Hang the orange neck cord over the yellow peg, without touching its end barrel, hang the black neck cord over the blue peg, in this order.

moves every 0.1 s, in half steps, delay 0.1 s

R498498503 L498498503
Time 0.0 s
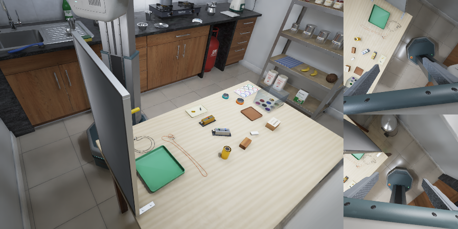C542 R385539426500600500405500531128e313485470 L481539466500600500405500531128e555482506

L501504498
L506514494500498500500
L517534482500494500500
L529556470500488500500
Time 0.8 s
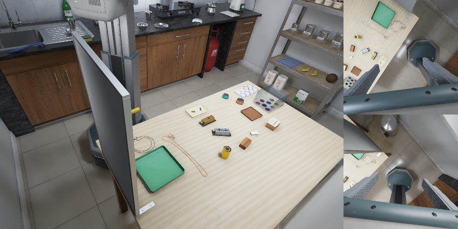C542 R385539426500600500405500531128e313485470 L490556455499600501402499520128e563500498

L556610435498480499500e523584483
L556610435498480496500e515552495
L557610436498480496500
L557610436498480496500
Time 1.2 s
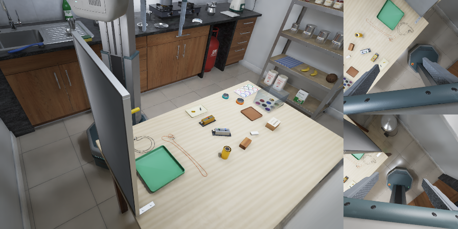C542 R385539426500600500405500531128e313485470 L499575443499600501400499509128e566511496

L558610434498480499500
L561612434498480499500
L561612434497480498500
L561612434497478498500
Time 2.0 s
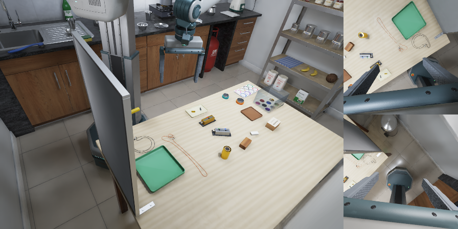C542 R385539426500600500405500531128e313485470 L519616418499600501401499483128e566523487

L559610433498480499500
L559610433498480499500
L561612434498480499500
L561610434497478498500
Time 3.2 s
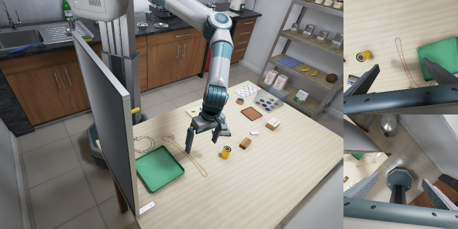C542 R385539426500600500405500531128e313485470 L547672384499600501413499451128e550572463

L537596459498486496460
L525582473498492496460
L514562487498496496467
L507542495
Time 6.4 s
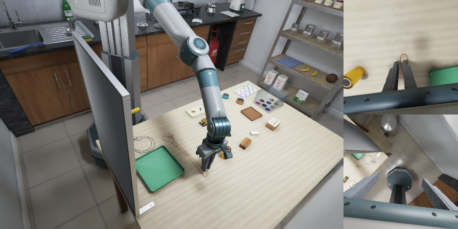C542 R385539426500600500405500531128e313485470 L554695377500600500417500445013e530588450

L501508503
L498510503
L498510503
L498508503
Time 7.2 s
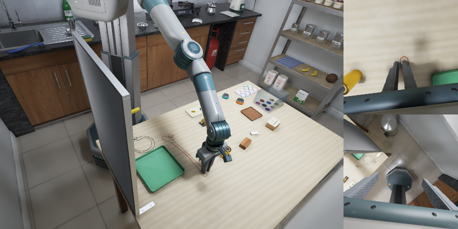C542 R384539426500600500405500531128e313485470 L554699377500600500417500445013e524591446

hold
hold
hold
hold
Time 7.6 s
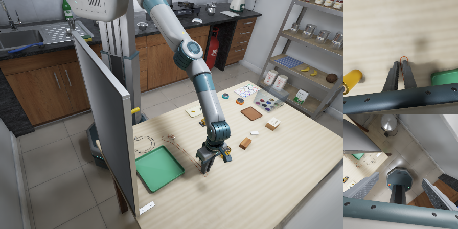C542 R385539426500600500405500531128e313485470 L554699377500600500417500445013e525591447

hold
L497494505500500500487
hold
L498496503
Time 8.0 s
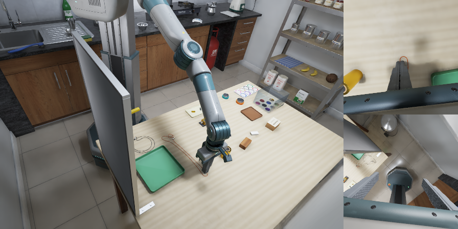C542 R384539426500600500405500531128e313485470 L554699377500600500417500445000e524591446

hold
hold
hold
hold
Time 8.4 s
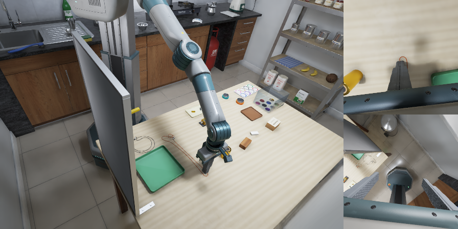C542 R385539426500600500405500531128e313485470 L554699377500600500417500445000e523591445

hold
L496496507
L493496508
hold
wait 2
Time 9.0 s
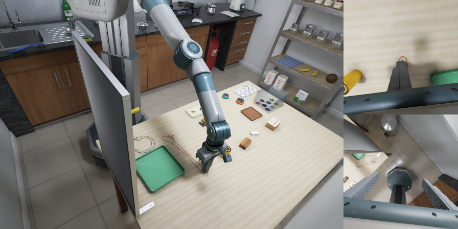C542 R385539426500600500405500531128e313485470 L554699377500600500417500445000e525591447

L497488505
L496478507
L494460510502502501500
L490442517504504500500
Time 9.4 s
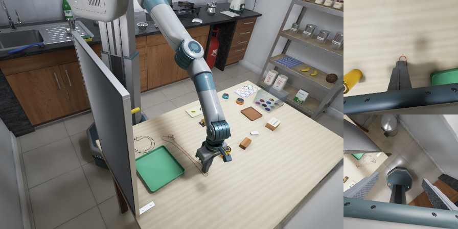C542 R384539426500600500405500531128e313485470 L553696377500600501416500445000e529589449

L480418530512508502500
L470402545520514502500
L460390558525516505500
L452384567527518506500
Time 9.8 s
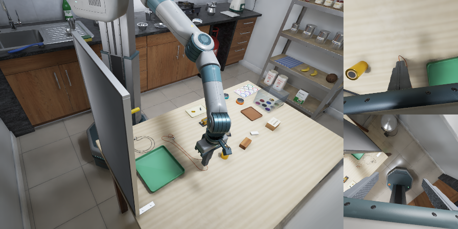C542 R385539426500600500405500531128e313485470 L550682383500600509413505451000e540580455

L449382572527516509500
L448380574525514509500
L448380574522510510500
L447380576520508509500
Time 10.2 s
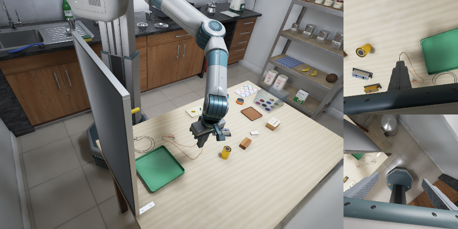C542 R384539426500600500405500531128e313485470 L543665394498598522409508459000e550569461

L447380576517506510500
L446380575515506511500
L447380573511504513500
L447382573508502514500
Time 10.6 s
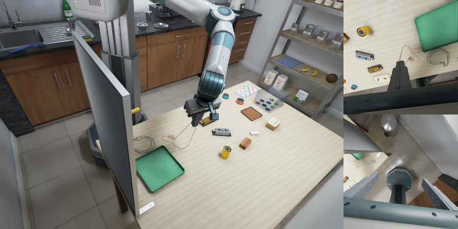C542 R385539426500600500405500531128e313485470 L534645406495595530407507463000e557556467

L448382574506498513500
L448382571502496513500
L448384563499496513500
L448388551497494514500
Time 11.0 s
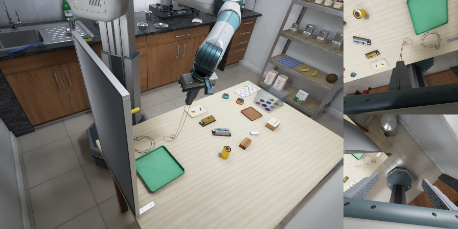C542 R385539426500600500405500531128e313485470 L526626418489594532407502463000e563541476

L447396532496494516500
L449402517494492515500
L451410497494492515500
L452416479492492514500
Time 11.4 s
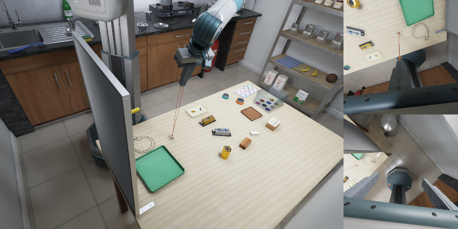C542 R384539426500600500405500531128e313485470 L518609423481594529409494460000e565532482

L454426460490492513500
L454432444488490514500
L456440424485490514500
L458446409483488513500
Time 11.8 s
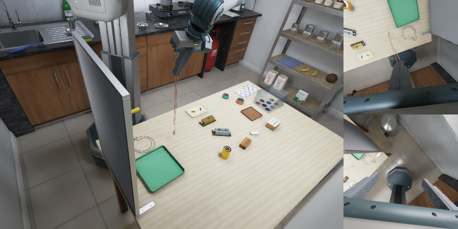C542 R385539426500600500405500531128e313485470 L509595414471594520412483455000e564536478

L458454393479488513500
L459458382477486512500
L459462375472484512500
L461462374470484513500
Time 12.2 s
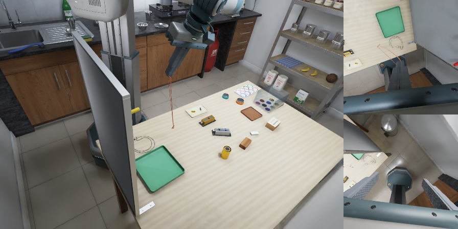C542 R385539426500600500405500531128e313485470 L502588395463593506418470452000e558547467

L463464380470484513500
L467466389468484512500
L470470400469486510500
L473472411472486509500
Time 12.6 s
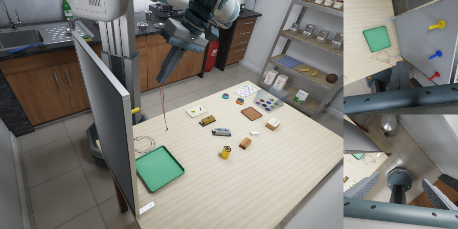C542 R384539426500600500405500531128e313485470 L496582375456589487425456451000e553552459

L476476424474488508500
L479480435477488508500
L483482449481490505500
L486484460484492504500
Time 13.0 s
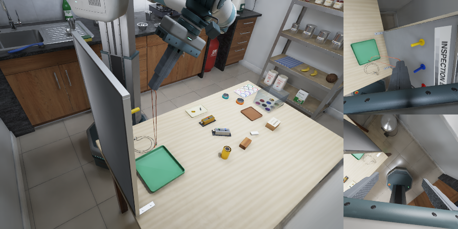C542 R385539426500600500405500531128e313485470 L492579362453584473431446452000e550555455

L489488471487494502500
L492492482492496502500
L495494493
L497496498497500501500
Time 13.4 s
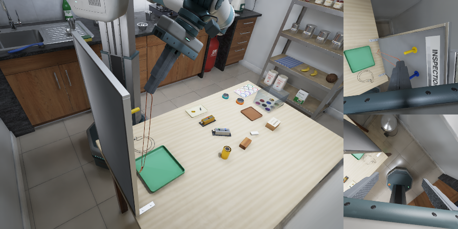C542 R385539426500600500405500531128e313485470 L490578358453582468433443453000e549555454

hold
hold
hold
hold
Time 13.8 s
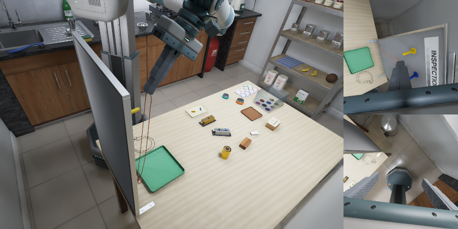C542 R385539426500600500405500531128e313485470 L490578358452582467433442454000e549556454

hold
L501496503
L501498503
hold
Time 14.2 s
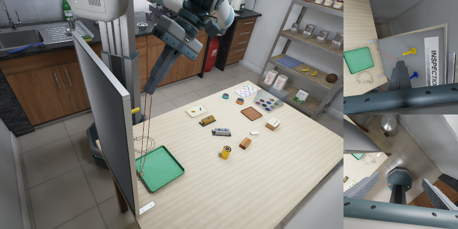C542 R385539426500600500405500531128e313485470 L491578358452582467433442454000e549555454

hold
hold
hold
hold
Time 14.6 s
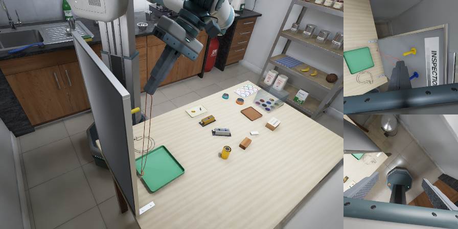C542 R385539426500600500405500531128e313485470 L491578358452582467433442454000e549556454

hold
hold
hold
hold
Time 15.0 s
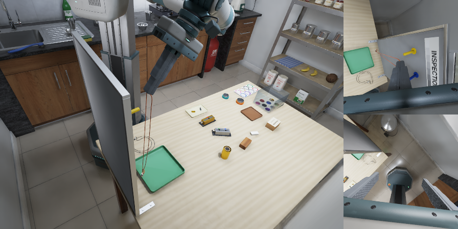C542 R385539426500600500405500531128e313485470 L491578358452582467433442454000e549556454

hold
hold
hold
hold
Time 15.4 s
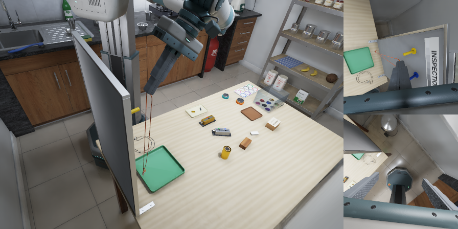C542 R385539426500600500405500531128e313485470 L491578358452582467433442454000e549556454

hold
hold
hold
hold
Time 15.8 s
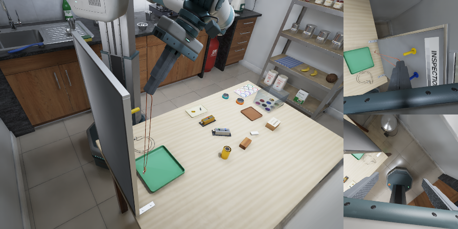C542 R385539426500600500405500531128e313485470 L491578358452582467433442454000e549556454

hold
hold
hold
hold
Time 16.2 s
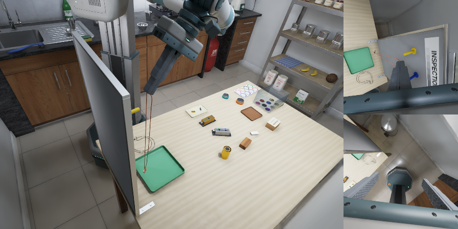C542 R385539426500600500405500531128e313485470 L491578358452582467433442454000e549556454

hold
hold
hold
hold
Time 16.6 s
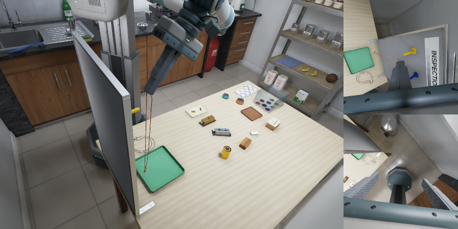C542 R385539426500600500405500531128e313485470 L491578358452582467433442454000e549556454

hold
hold
hold
hold
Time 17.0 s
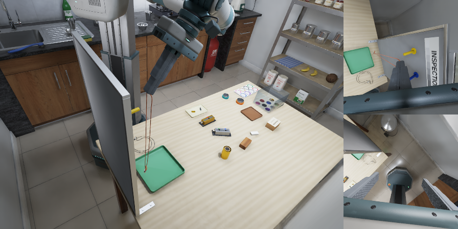C542 R385539426500600500405500531128e313485470 L491578358452582467433442454000e549556454

hold
hold
hold
hold
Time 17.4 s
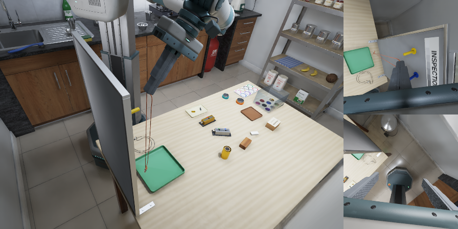C542 R385539426500600500405500531128e313485470 L491578358452582467433442454000e549556454

hold
hold
hold
hold
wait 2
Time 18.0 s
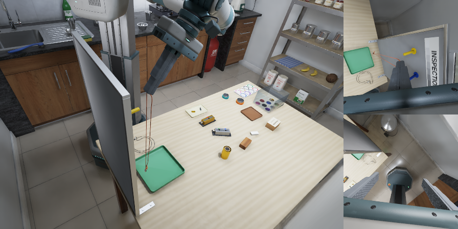C542 R385539426500600500405500531128e313485470 L491578358452582467433442454000e549556454

L498498499
L496498495
L494500487
L492502482
L489506475
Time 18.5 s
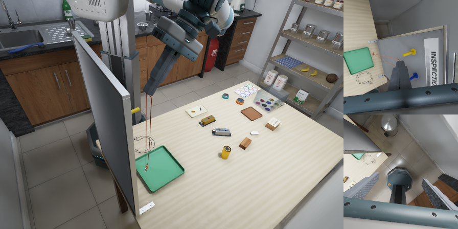C542 R385539426500600500405500531128e313485470 L490578356452582467433442454000e547556452

L484506472
L479506472
L475504474
L472502477499498497500
